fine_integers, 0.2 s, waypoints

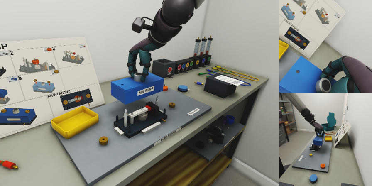R 557 212 164, 0 0 -100, 97 26 0, 25, tips 15 27 124, 24 66 125, 6 67 125, -10 42 56, -22 42 51. Camera 72 455 369, 80 -41 -45, -43 -90 5
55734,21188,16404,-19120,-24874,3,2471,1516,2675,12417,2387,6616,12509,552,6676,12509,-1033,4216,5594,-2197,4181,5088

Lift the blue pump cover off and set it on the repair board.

60535,20316,12603,-19132,-24885,-25,988,1706,4642,11830,2233,5619,12223,547,5711,12136,-1069,4246,5574,-2160,4185,5088
